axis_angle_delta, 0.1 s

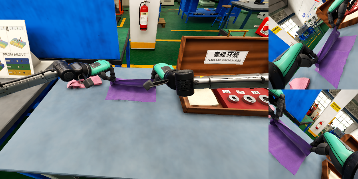R 586 -58 86, 42 11 -90, 87 23 43, 0, tips 15 43 125, 24 51 126, 5 49 126, -10 43 56, -22 42 51. L 598 148 77, 34 -27 -90, -69 57 -44, 0, tips 14 -40 125, 25 -47 125, 2 -47 125, -10 -43 56, -22 -42 51. Base. Head 4 36. Camera 149 6 443, 72 6 -70, 7 -100 -1

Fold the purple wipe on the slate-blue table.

right position: -1.5 0.1 -1.2; rotation: 0.31 -0.95 0.00 2.0; thumb: 0.3 2.2 -0.8; index: -0.3 -1.1 -0.4; middle: 0.0 -1.0 -0.6; ring: 0.0 0.0 0.0; little: 0.0 0.0 0.0
left position: -1.2 0.2 -1.1; rotation: -0.38 -0.66 0.64 2.3; thumb: 0.3 -2.2 -0.9; index: -0.5 0.9 -0.4; middle: 0.2 0.8 -0.5; ring: 0.0 0.1 0.0; little: 0.1 0.1 0.1
base: 0.0 0.0 0.0
